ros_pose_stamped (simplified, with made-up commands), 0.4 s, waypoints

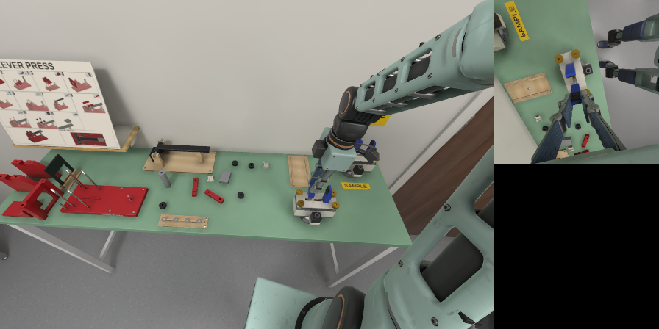R 398 62 184, -3 8 -100, -98 -22 1, 19. Base. Camera -7 156 712, 61 18 -77, 29 -96 0
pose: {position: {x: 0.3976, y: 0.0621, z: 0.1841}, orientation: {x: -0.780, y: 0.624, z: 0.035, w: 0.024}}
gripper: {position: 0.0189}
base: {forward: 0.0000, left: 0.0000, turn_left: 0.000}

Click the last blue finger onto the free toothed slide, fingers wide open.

pose: {position: {x: 0.4002, y: 0.0616, z: 0.1821}, orientation: {x: -0.785, y: 0.618, z: 0.038, w: 0.028}}
gripper: {position: 0.0100}
base: {forward: 0.0000, left: 0.0001, turn_left: 0.000}
